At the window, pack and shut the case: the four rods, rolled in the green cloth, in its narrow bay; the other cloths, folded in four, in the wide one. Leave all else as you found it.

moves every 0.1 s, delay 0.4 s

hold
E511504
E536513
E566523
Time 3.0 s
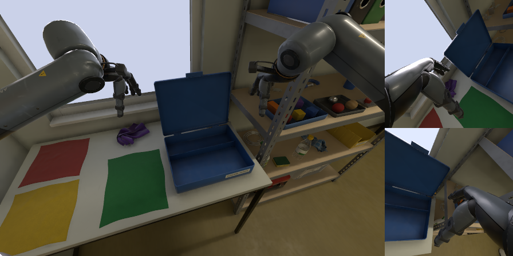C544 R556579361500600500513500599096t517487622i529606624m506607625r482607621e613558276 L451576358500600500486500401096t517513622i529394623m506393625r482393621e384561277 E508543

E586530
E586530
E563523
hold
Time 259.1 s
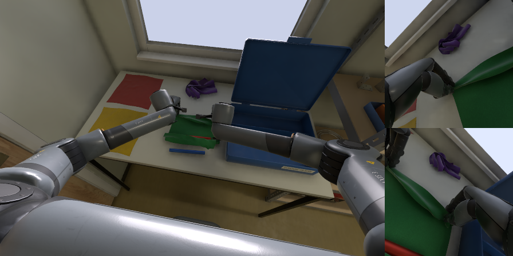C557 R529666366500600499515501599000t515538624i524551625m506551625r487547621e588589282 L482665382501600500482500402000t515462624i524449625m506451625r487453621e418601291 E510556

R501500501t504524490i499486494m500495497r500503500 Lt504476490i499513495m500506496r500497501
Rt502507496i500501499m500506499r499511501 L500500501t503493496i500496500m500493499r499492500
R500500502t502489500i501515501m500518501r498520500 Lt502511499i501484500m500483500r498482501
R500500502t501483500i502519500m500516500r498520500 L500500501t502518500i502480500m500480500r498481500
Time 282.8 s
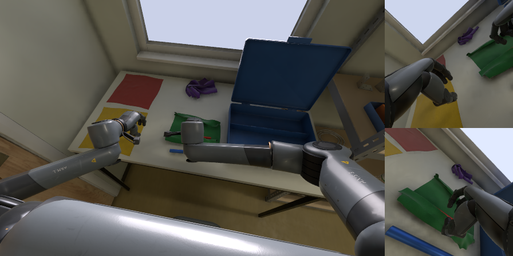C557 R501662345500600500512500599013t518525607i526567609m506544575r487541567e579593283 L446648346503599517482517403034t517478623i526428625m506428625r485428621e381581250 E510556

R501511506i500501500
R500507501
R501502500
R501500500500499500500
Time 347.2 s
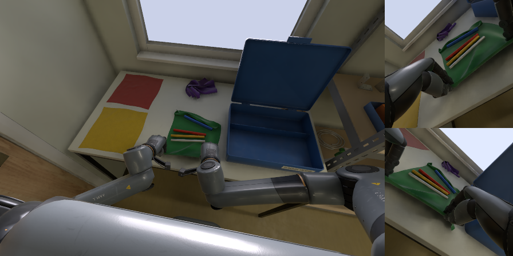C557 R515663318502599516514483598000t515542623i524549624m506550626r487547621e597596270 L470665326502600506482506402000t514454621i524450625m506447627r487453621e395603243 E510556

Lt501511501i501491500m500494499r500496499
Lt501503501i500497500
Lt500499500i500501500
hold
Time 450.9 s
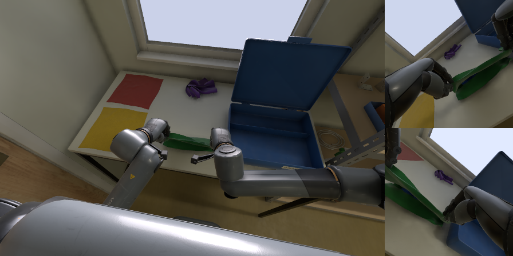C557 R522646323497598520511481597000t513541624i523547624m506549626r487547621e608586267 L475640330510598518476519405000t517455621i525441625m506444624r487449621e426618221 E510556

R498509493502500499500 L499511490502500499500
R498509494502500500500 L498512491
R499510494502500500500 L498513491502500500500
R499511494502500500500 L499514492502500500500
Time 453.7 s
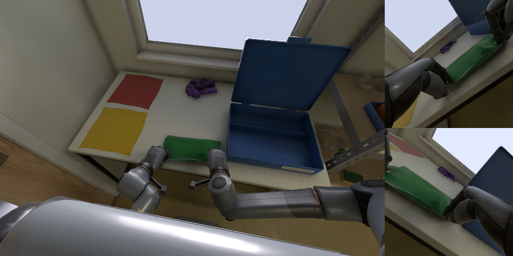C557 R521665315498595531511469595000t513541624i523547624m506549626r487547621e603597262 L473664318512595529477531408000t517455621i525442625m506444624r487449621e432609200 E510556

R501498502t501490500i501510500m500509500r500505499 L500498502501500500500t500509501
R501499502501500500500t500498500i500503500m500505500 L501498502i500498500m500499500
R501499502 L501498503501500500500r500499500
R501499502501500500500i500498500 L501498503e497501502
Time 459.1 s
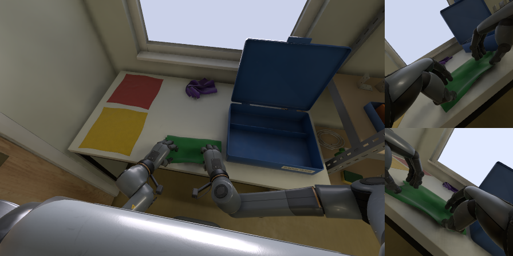C557 R515664317485588546498453588026t517525624i525568625m506568625r486568621e603596263 L480663322532587537466547418027t517475623i525431625m506432625r486432621e419610209 E510556

L500500498
hold
hold
hold
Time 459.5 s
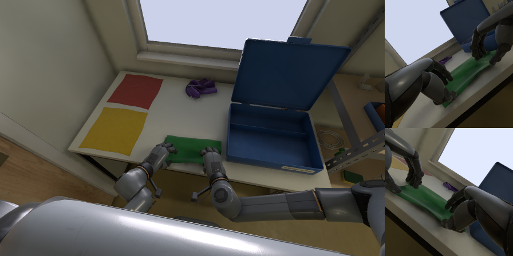C557 R514664315485588546498453588026t517525624i525568625m506568625r486568621e603596262 L480663320532587537466547418027t517475623i525431625m506432625r486432621e419608206 E510556

R500498500t500495500i500505500m500505500r499505500 L499496501
R500494500499501499500t500489500i501511500m500511500r499511500 L497491502501500499500
R500490501498502498500t500484500i501516500m500516500r499512500 L494485503502502499500
R499487502497502498500t500482500i502518500m500517500r499514500e500496505 L490481505503504499500
R497486504496503498500t500486500m500513500r499514500e499496507 L485483509505508499500
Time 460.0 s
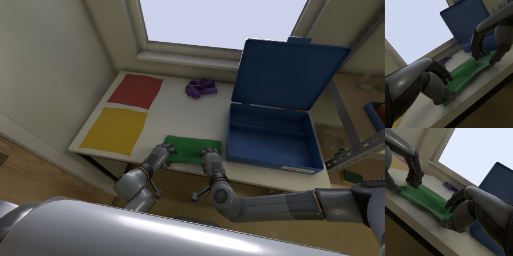C557 R514664314485588546498454589026t517525624i525568625m506568625r486568621e603597261 L480663319532587537466547418027t517475623i525431625m506432625r486432621e420608206 E510556

R496487505494504498500e497498507 L482487514506511498500
R495489507492504498500 L481491517506514498500
R494492510492503498500 L483494517506515498500
R493494511492503498500 L485496517506515498500
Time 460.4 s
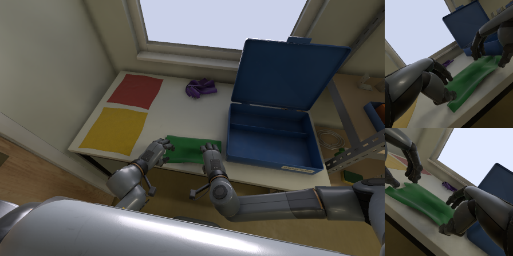C557 R514659315488590543499457590061t516508624i527587625m506586625r484583622e603596262 L477656321535585539464551422027t517475623i525431625m506432625r486432621e413606208 E510556

R492494512491503499500 L486497517506514498500
R491495513491503499500 L486498517506514498500
R490497515491503499500 L486498519506515497500
R490498516492503499500 L487500520505515496500
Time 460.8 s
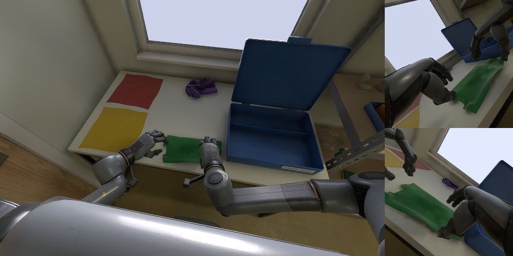C557 R513656317492594534502466594072t516502624i528590625m506591625r483591621e602595265 L471652327544581538452557434027t517475623i525431625m506432625r486432621e395598223 E510556

R489499516492502498500 L488501522505515496500
R489500515493502498500e483498515 L489501523505514495500
R488501514493502499500e483498514 L490501524505514494500
R489503514494502499500e483499512 L491502526505514494500
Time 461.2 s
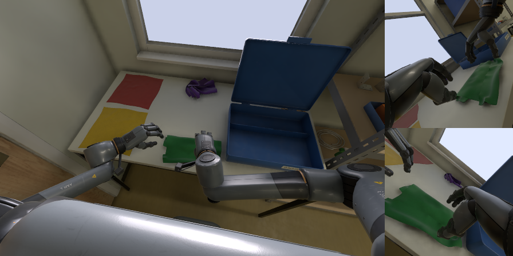C557 R508654324495598520507480598072t516502624i528590625m506591625r483591621e597595271 L464651336557575534440566454027t517475623i525431625m506432625r486432621e386591240 E510556

R489504514495501499500 L492502527504514494500
R490505513496501499500 L494503525503513494500
R492505511497501499500 L495503522503511495500
R494503508498500499500 L497503517502508496500
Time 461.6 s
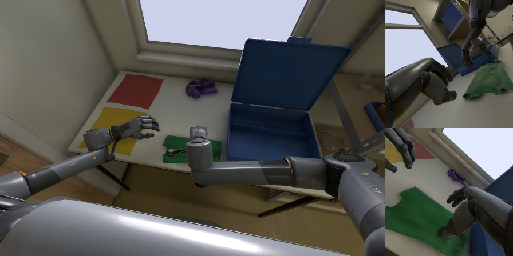C557 R504654329498599510509490599072t516502624i528590625m506591625r483591621e590595276 L461651344567569527438573470027t517475623i525431625m506432625r486432621e387590258 E510556

R496502505498500500500 L498502512501505498500
R498501502 L499501506500502499500
L500500501500501500500
hold
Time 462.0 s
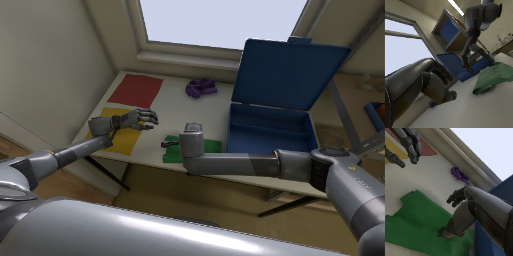C557 R499657335500600503511497599072t516502624i528590625m506591625r483591621e583595280 L458652356578560516441580488027t517475623i525431625m506432625r486432621e397595275 E510556

hold
R500501500t500502500i500497500m500498500r500498500
R500503501t500504500i500496500m500496500r500496500
R500506501
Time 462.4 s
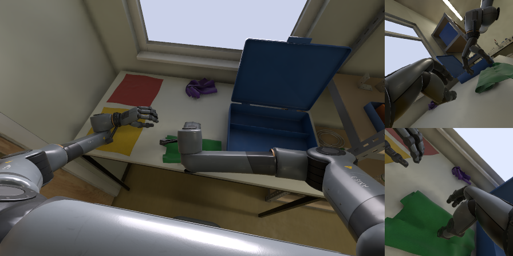C557 R498657336500600502511498599072t516502624i528590625m506591625r483591621e581595281 L458652358580559513442581490027t517475623i525431625m506432625r486432621e403597281 E510556

R500508501m500499499
R500509502t501510500i500494500m500497499
R500509502t500501500i500498500m500499500
R501506501t500507500i500496500m500497500
Rt500496500i500503500m500501500
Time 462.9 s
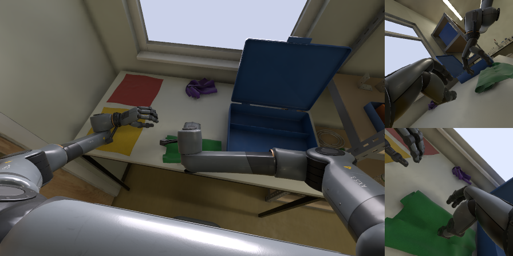C557 R498658336500600502511498599066t516505624i527587625m506588625r484588621e581595281 L458653358580559514442581490027t517475623i525431625m506432625r486432621e402597281 E510556

Rm500501500
hold
R500500500
R500502500
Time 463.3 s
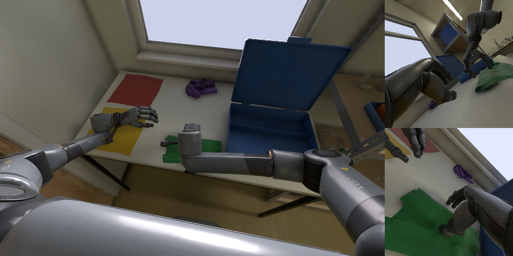C557 R498662337500600502511498599058t517510624i527584625m506586625r484587621e580597280 L458653358580559514442581490027t517475623i525431625m506432625r486432621e402597281 E510556

R500504500
R500505499
R500505499
R500505500500501499500
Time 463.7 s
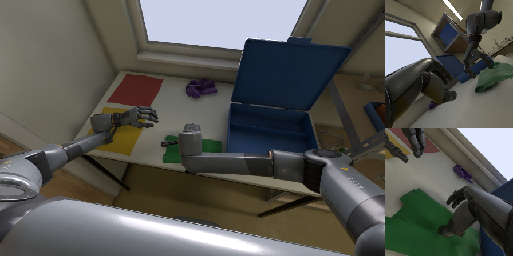C557 R498662337500600502511498599063t517507624i527586625m506587624r484587621e580597280 L458653358580559514442581490027t517475623i525431625m506432625r486432621e402597281 E510556

R500505500
R500504500500500500500
R500504500e500498502
R501503500
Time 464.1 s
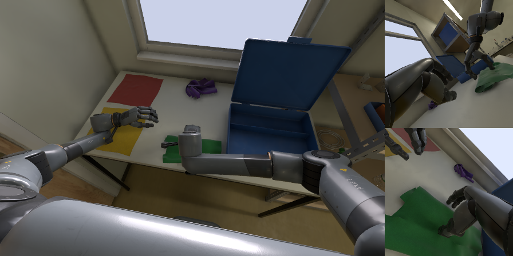C557 R498664336500600502511498599063t517507624i527586625m506587624r484587621e580597280 L458653358580559514442581490027t517475623i525431625m506432625r486432621e402597281 E510556

R501502500
hold
hold
hold
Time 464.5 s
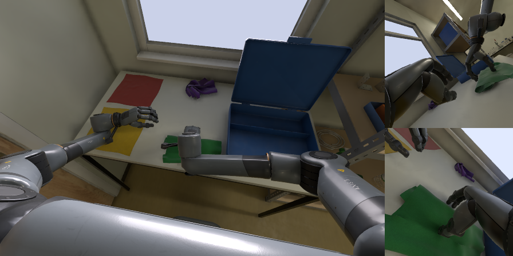C557 R498666337501600502511498599063t517507624i527586625m506587624r484587621e579598280 L458653358580559514442581490027t517475623i525431625m506432625r486432621e402597281 E510556

Rt500505500i499494500m500494500r500495500
R499500500t500510500i499489500m500489500r501490500
Rt500511500i499488500m500488500r501489500
Rt500510500i499488500m500488500r501488500
R500501499t500502500i500499500m500499500r500495499
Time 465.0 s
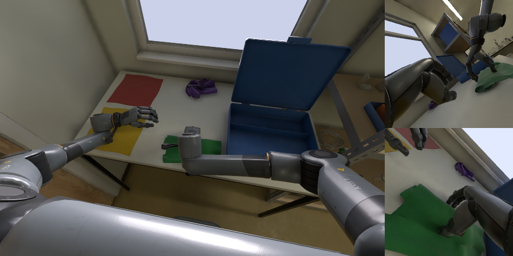C557 R499667337501600502511498599063t517507624i527586625m506587624r484587621e579597280 L458653358580559514442581490027t517475623i525431625m506432625r486432621e402597281 E510556

Rt500506499i500498499m500500499
Rm500500499r500498499
Rt500507499
R500501500500500501500i500497500
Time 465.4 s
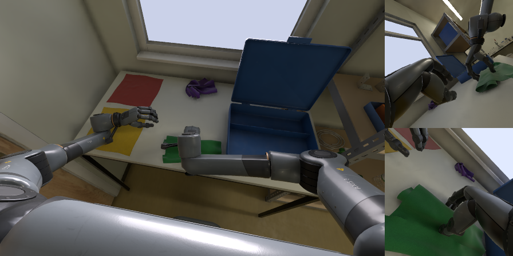C557 R498666337501600502511498599051t517510624i526577625m506578626r485576622e579597280 L458653358580559514442581490027t517475623i525431625m506432625r486432621e402597281 E510556

Rt500507500
Rm500498500r500497500
hold
hold
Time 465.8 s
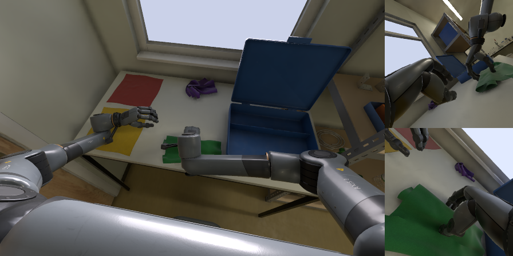C557 R498666337501600502511498599052t517510623i526579624m506579625r485576621e579597280 L458653358580559514442581490027t517475623i525431625m506432625r486432621e402597281 E510556

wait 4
R501501499t501509500i500496500
hold
R501501499499500500500
Rm500497499
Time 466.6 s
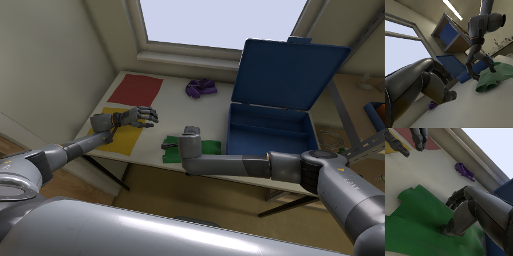C557 R498666337500600502511498599052t516510624i526578625m506579625r485576621e579597280 L458653358580559514442581490027t517475623i525431625m506432625r486432621e402597281 E510556

hold
hold
Rr500497500
Rm500498500
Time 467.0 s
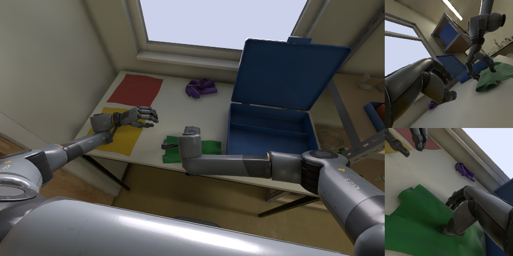C557 R498666336500600501511499599051t517511624i526579625m506579625r485576621e579597280 L458653358580559514442581490027t517475623i525431625m506432625r486432621e402597281 E510556

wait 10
R500500499
hold
R501499500
R501499500
R500499500t500509499i500495499r500497500
R500499500t500510499i500495499m500497499
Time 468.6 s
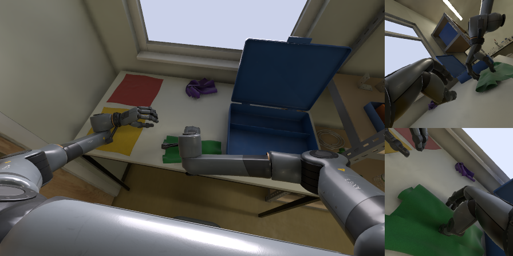C557 R498666336500600501511499599051t517511624i526578625m506579625r485576621e579597280 L458653358580559514442581490027t517475623i525431625m506432625r486432621e402597281 E510556

R500499500t500511499i500494499
R500499500t500508500i500496500r500497499
R500499500t500508499i500496500
R500499500i500496500m500497500
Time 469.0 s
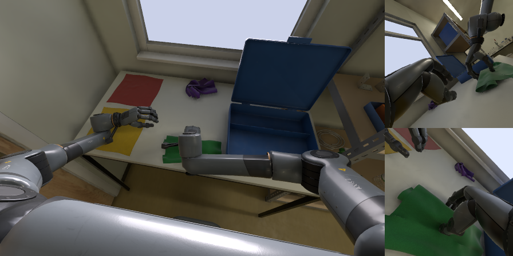C557 R499665336500600501511499599049t517512624i526578625m506578625r485574621e579597280 L458652358580559514442581490027t517475623i525431625m506432625r486432621e402597281 E510556

R500499500t501508499i500495499r500498500
R500499500t501509499i500494499m500497500r500497500
R500499500t501509499i500494499m500497500
R500499500m500497500r500498500
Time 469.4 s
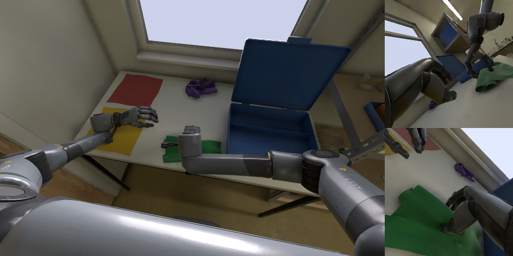C557 R498665336500600501511499599045t517515624i526576625m506576624r485572621e579597280 L458652358580559514442581490027t517475623i525431625m506432625r486432621e402597281 E510556

R500499500t500508499i500495500m500496500r500498500
R500499500500500499500i500495500r500498500
R500498500t500506500i500495500m500496500r500497500
Rt500504500i500496500m500496500r500496500
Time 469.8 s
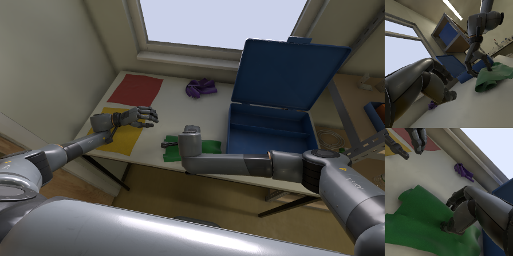C557 R498664336500600501511499599038t517519623i526573624m506574624r485570621e580597280 L458652358580559514442581490027t517475623i525431625m506432625r486432621e402597281 E510556

R500498500t500504500i500496500r500496500
Rt500504499i500496499m500496499r500496500
Rt500504499i500496499m500496499r500496500
hold
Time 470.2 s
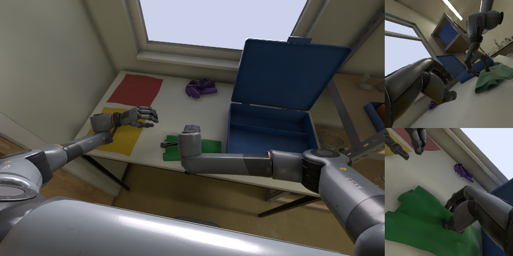C557 R498663336501600501511499599025t517527622i525568624m506570624r486567621e579597280 L458653358580559514442581490027t517475623i525431625m506432625r486432621e402597281 E510556

Rt500499502i500499501m500497501r500496500
Rm500497501r500495500
Rt500499502i500499501m500497501
Rt500504500i500497500m500495500r500495500
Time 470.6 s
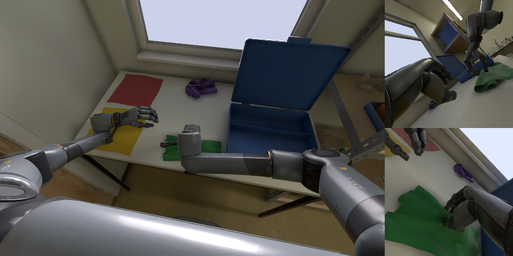C557 R498663336501600501511499599016t517531622i525563623m506566624r486563621e579597280 L458653358580559514442581490027t517475623i525431625m506432625r486432621e402597281 E510556

Rt500505500i500496500m500495500r500495500
Rt500505500i500496500m500495500r500495500
Rt500504500i500496500m500495500r500495500
Rt500505500i500496500m500495500r500495500
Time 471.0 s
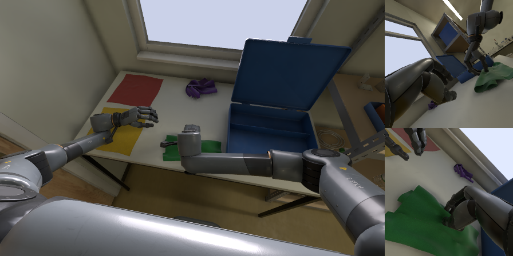C557 R498663336501600501511499599015t517530624i525562624m506562624r486557621e579597280 L458653358580559514442581490027t517475623i525431625m506432625r486432621e402597281 E510556

Rt500505500i500496500m500495500r500496500
Rt500505500i500496500m500495500
Rt500506500i500495500m500494500
Rt500507499i499494499r500499500
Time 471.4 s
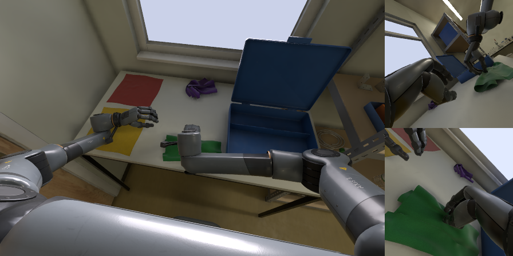C557 R498663336501600501511499599004t517536624i524558624m506556625r487552621e579597280 L458653358580559514442581490027t517475623i525431625m506432625r486432621e402597281 E510556

Rt500503499i499493499
Rt500508498i500496499m500495498
Rt501513496i499494498m500494497
Rt501517495i499493497m500494497
